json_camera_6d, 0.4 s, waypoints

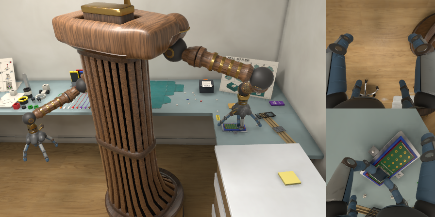R 519 119 1817, 4 85 52, 9 -52 85, 37, tips 0 -29 163, 136 0 165, 0 27 164, -136 0 165. L -859 306 1883, 4 85 52, 75 -37 55, 195, tips 0 110 179, 110 0 179, 0 -110 179, -110 0 179. Base. Camera 1866, -4 -85 -52
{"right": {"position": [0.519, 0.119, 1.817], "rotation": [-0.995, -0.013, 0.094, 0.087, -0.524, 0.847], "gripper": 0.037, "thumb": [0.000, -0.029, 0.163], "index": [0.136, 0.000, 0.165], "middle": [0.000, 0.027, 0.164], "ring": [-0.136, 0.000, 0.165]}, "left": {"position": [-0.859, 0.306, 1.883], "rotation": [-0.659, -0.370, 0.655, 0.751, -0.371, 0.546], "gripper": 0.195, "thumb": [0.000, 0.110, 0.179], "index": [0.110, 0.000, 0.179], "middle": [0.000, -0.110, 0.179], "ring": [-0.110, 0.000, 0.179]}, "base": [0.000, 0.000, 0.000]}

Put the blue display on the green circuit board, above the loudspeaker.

{"right": {"position": [0.520, 0.120, 1.816], "rotation": [-0.995, -0.013, 0.094, 0.087, -0.523, 0.848], "gripper": 0.039, "thumb": [0.000, -0.030, 0.163], "index": [0.136, 0.000, 0.166], "middle": [0.000, 0.028, 0.164], "ring": [-0.136, 0.000, 0.166]}, "left": {"position": [-0.859, 0.306, 1.883], "rotation": [-0.659, -0.370, 0.655, 0.751, -0.371, 0.547], "gripper": 0.195, "thumb": [0.000, 0.110, 0.179], "index": [0.110, 0.000, 0.179], "middle": [0.000, -0.110, 0.179], "ring": [-0.110, 0.000, 0.179]}, "base": [0.000, 0.000, 0.000]}
